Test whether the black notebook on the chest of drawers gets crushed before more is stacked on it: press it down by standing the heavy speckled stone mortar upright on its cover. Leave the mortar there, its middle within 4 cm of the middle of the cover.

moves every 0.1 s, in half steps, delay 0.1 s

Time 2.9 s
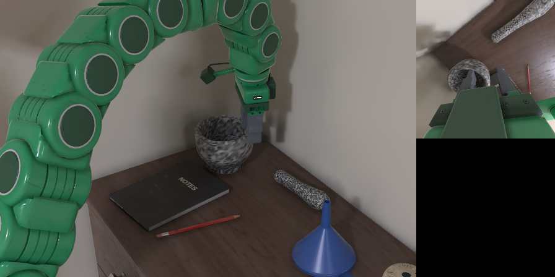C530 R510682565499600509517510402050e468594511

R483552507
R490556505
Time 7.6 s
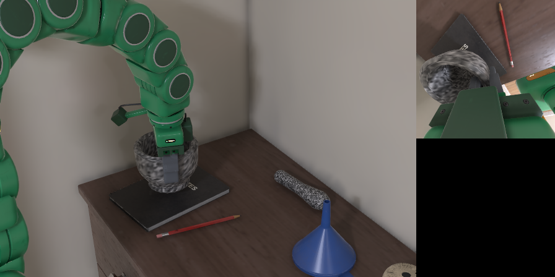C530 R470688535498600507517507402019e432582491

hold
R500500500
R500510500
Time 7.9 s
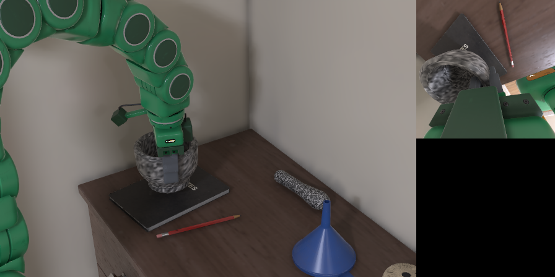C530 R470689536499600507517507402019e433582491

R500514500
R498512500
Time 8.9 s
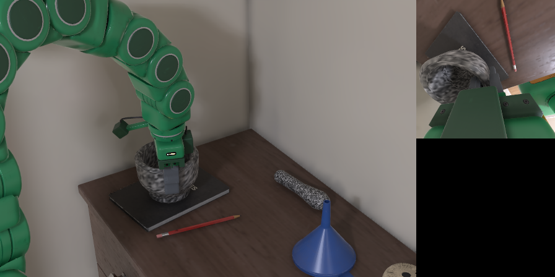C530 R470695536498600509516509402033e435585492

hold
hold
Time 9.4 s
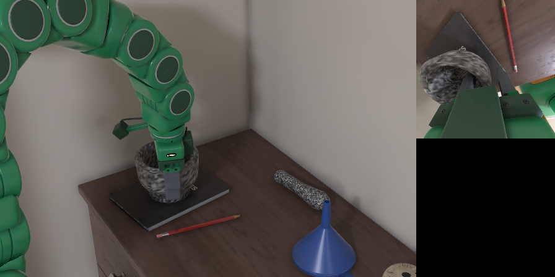C530 R470695536498600510516510402050e435585492

R500462500
R500440500
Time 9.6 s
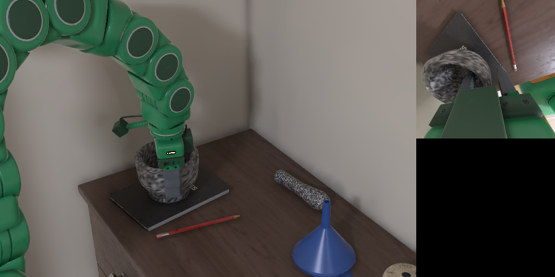C530 R470692536498600510516510402050e433583490

R502426494496500500500
R503416486492500501500
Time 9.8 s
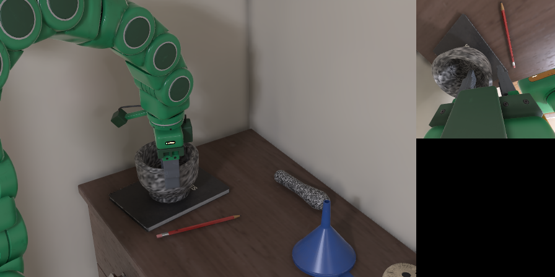C530 R470687536499599510517510402050e432581489

R504418476490500501500
R505426465490500499500
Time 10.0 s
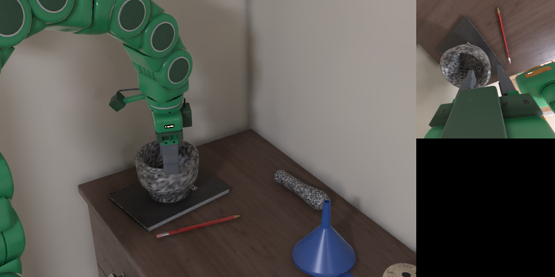C530 R471675534499600507517507402050e428576486

R507444463490500499500
R506462469492500501500
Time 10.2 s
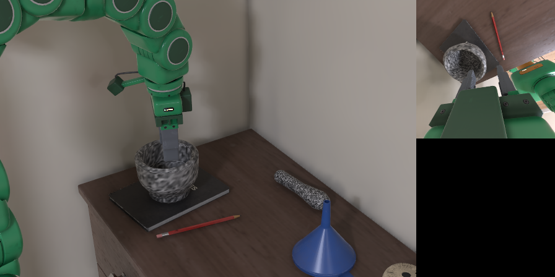C530 R471667530500600503517503401050e426573484

R502480480494500500500
R499494490
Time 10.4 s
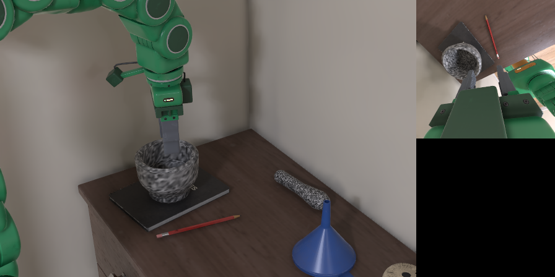C530 R472664528500600502517502401050e426572483

hold
hold
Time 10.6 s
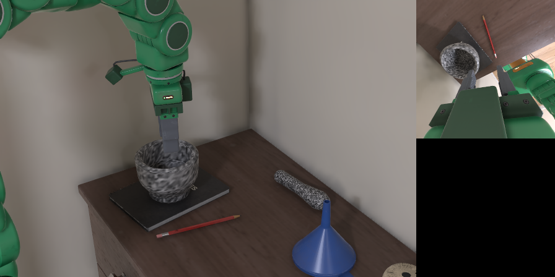C530 R472663526500600500517500401050e426572483

hold
hold
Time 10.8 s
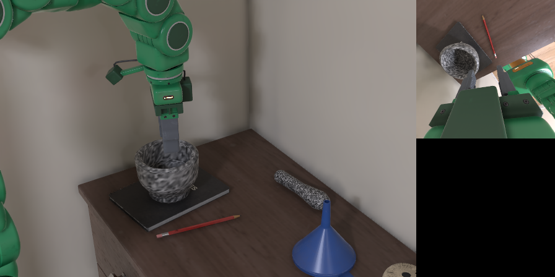C530 R472664526500600500517500401050e426572483

hold
hold
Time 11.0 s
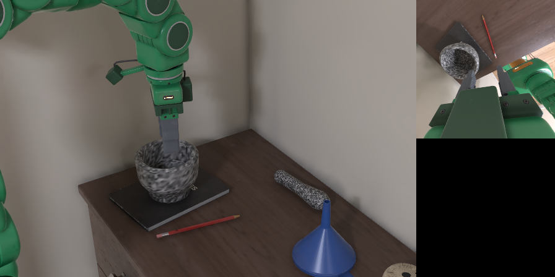C530 R472664526500600500517500401050e426572483

hold
hold
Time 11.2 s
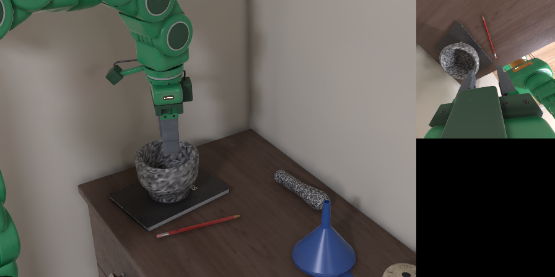C530 R472664526500600500517500401050e426572483

hold
hold
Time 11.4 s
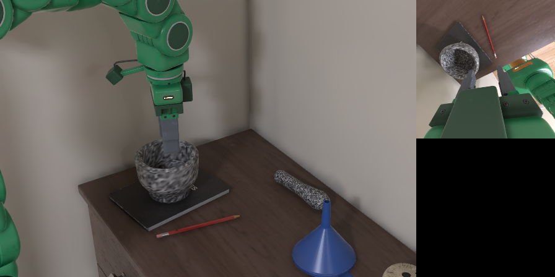C530 R472664526500600500517500401050e426572483

done
